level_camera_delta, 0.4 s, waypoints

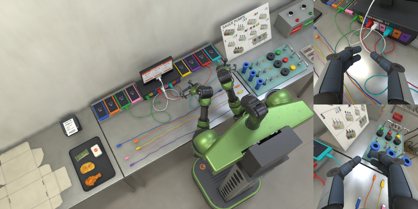R 367 1663 1073, 62 53 58, 78 -30 -56, 20, tips 0 -19 145, 12 17 146, -12 18 146. L 19 1716 905, -76 64 13, 40 30 87, 21, tips 0 19 145, 12 -18 146, -12 -19 147. Base. Camera 2608, -9 90 43, 100 10 0

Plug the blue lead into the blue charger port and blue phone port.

R431605406499549498499t500499500i500499500m500500500 L373500401500471506500t500500500i500500500m500500499
